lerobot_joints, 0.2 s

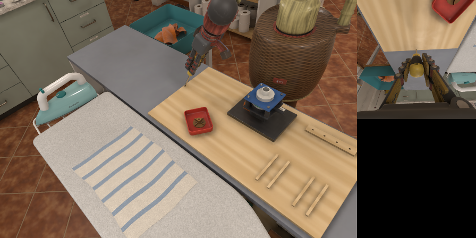R joints 19 6 33 93 -35 54 115, 490 -294 163, -17 -43 -89, 93 -37 0, 31. Torso joints 243. Camera 1192 33 747, -56 -35 -75, -41 90 -12
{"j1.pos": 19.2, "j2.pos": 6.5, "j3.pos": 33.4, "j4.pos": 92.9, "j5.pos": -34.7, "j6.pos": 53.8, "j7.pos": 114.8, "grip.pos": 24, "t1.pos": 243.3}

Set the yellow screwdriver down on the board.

{"j1.pos": 19.2, "j2.pos": 7.5, "j3.pos": 33.5, "j4.pos": 93.1, "j5.pos": -27.7, "j6.pos": 50.7, "j7.pos": 110.8, "grip.pos": 21, "t1.pos": 243.1}
